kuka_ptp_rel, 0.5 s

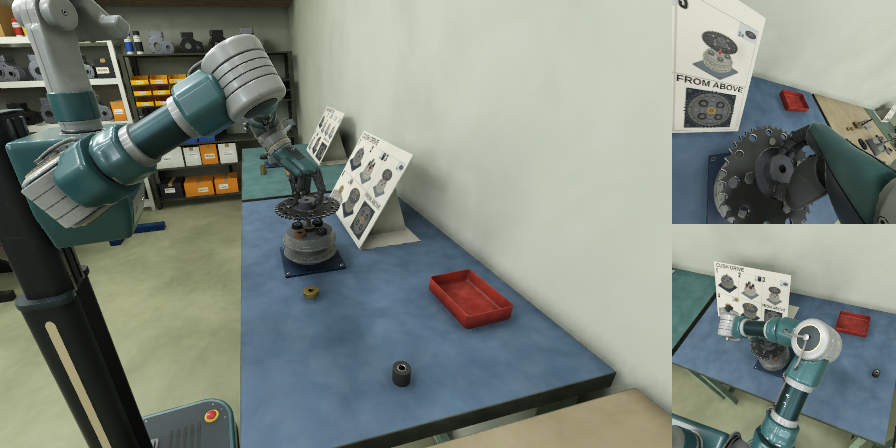R joints 120 16 -111 109 -94 95 -47, 494 -3 176, 1 1 -100, 71 -71 0, 35, tips 16 22 124, 24 71 125, 6 72 125, -10 40 58, -21 40 52. Torso joints 670. Base. Camera 310 -816 480, 28 87 -41, 95 -32 -3

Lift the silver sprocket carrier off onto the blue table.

PTP_REL {A1 0.36, A2 -8.73, A3 5.18, A4 -4.05, A5 1.12, A6 -0.36, A7 -4.13}
GRIP(19.8)
SET_ring({ring_x -0.4, ring_y 1.9, ring_z -1.6})
SET_little({little_x -0.4, little_y 1.2, little_z -0.4})
